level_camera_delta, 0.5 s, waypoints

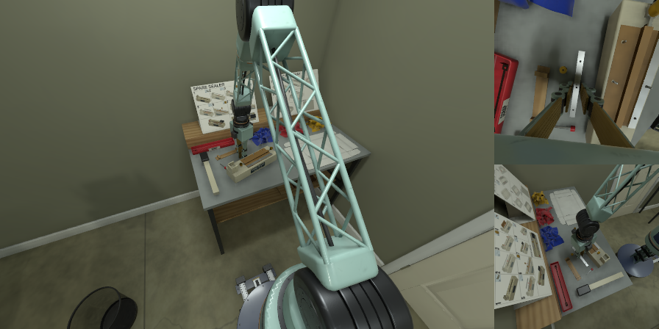R -32 760 830, 0 100 0, 61 0 -79, 22. Camera 792, 0 71 70, 100 0 0

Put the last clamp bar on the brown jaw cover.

R500507500500500500500
